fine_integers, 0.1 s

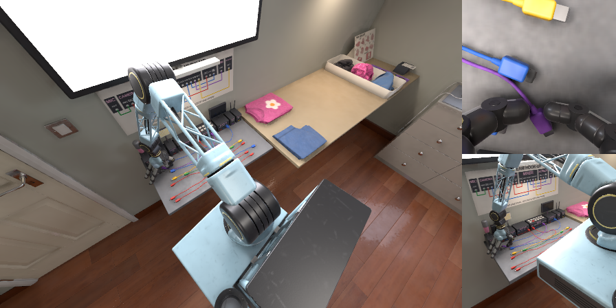R 716 38 4, -2 0 -100, 3 100 0, 14, tips 0 -22 158, 30 122 159, 0 15 160, -30 122 160. Base. Camera -9 151 994, 41 -42 -81, -72 -69 0
71618,3788,363,-495,-31238,-65,1441,0,-2243,15782,3034,12199,15947,0,1528,16004,-3034,12193,15953,0,0,0

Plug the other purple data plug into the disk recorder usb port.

71631,3432,294,-657,-31306,-152,350,0,-1954,15599,3034,11692,16354,0,628,15608,-3034,11685,16360,-1,0,2
